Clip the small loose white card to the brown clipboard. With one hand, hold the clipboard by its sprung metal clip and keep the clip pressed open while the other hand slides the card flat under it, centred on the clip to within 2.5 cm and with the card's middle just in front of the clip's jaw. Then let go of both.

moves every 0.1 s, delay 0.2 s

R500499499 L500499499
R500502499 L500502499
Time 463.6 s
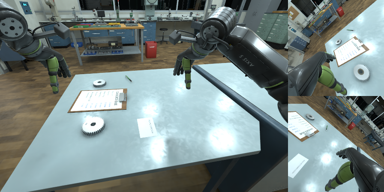C535 R537559364500600500483500599096t515488623i521606624m504606625r487607622l472604602e597550305 L427554351500600500516500401096t515512623i521394624m504394625r487393622l472396602e387545277

R500509499e500510500 L500509499e500510500
R500517499e499518500 L500516499e500518500
R500520499e499522501 L500520499e501522501
R500517499e499519501 L500517499e501519501
R500511499e499514500 L500512499e500514500
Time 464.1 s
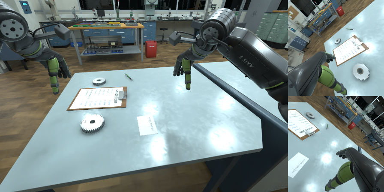C535 R537559364500600500484500599096t515488623i521606624m504606625r487607622l472604602e597549305 L427554351500600500516500401096t515512623i521394624m504394625r487393622l472396602e387544277

hold
hold
hold
R500500499
hold
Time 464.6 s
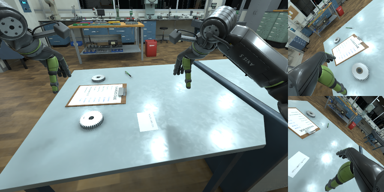C535 R537558364500600500483500599096t515488623i521606624m504606625r487607622l472604602e596550305 L428554351500600500516500401096t515512623i521394624m504394625r487393622l472396602e387545277

R496502500499500500500t500509501i500491501m500491500r500491500l500493504 L502501496500503500500
R485509502496500500500t500512501i500488501m500488500r500488500l500491505 L506505488501509501500
R474517504494500500500t500513501i500487500m500488500r500488500l501491504 L509509480501515501500
R467522506492500501500t500512500i500489500m500488500r500488500l501490504 L511512476501519501500
R463525507491501501500t500512500i500488500m500488500r500488500l500492502 L513513474500521501500
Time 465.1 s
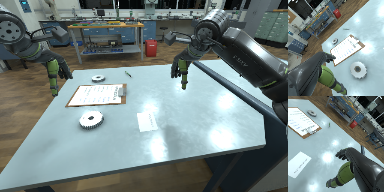C535 R532562365500600496484504599083t515498624i521595625m504597625r487597622l472597606e594550307 L429555348499600501507501400096t515512623i521394624m504394625r487393622l472396602e386546276

R462526508490501501500t500512500i500487500m500488500r500488500l500484502 L514513474500521501500
R462526508490500501500t500512500i500488500m500488500r500488500 L514512474501521501500
R462526507491500501500t500510500i500488500m500488500r500488500l500489500 L514512473501521501500
R464526507491500501500t500509500i500488500m500488500r500488500l500490499 L513513473500521501500
R467527507491501501500t500509500i500488500m500488500r500488500l500490500 L513513474500520501500
